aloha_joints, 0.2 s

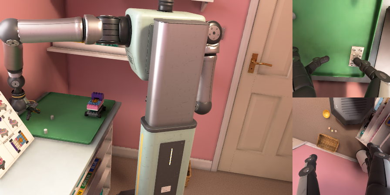R joints -13 3 -14 128 -1 -114 -74, 348 -157 92, 0 0 -100, 0 100 0, 126, tips 0 -75 145, 23 74 147, 0 74 147, -23 74 147. L joints 78 89 -120 88 -45 3 57, 320 614 27, 5 -3 -100, -85 53 -6, 60, tips 0 40 137, 23 -103 129, 0 -38 139, -23 -102 129. Torso joints 755. Base. Camera -959 452 716, 85 -34 -39, -33 -94 9
[1.356, 1.559, -2.100, 1.544, -0.777, 0.045, 1.003, 0.47, 0.000, 0.040, 0.137, 0.023, -0.103, 0.129, 0.000, -0.038, 0.139, -0.023, -0.102, 0.129, -0.235, 0.049, -0.250, 2.238, -0.025, -1.998, -1.293, 1.00, 0.000, -0.075, 0.145, 0.023, 0.074, 0.147, 0.000, 0.074, 0.147, -0.023, 0.074, 0.147, 0.755, 0.000, 0.000, 0.000]

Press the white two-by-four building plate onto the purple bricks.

[1.353, 1.550, -2.098, 1.555, -0.776, 0.035, 1.019, 0.48, 0.000, 0.040, 0.138, 0.023, -0.103, 0.129, 0.000, -0.038, 0.139, -0.023, -0.103, 0.129, -0.235, 0.049, -0.250, 2.237, -0.025, -1.998, -1.294, 1.00, 0.000, -0.075, 0.145, 0.023, 0.074, 0.147, 0.000, 0.074, 0.147, -0.023, 0.074, 0.147, 0.755, 0.000, 0.000, 0.000]
